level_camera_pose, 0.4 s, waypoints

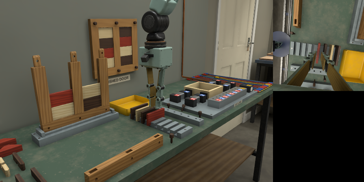R 74 327 947, 0 100 0, -68 0 73, 23. Base. Camera 412, -1 28 96, 100 3 0
R519582487500600500432500573023 B500500500

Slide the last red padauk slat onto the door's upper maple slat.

R519589487500600501432500574023
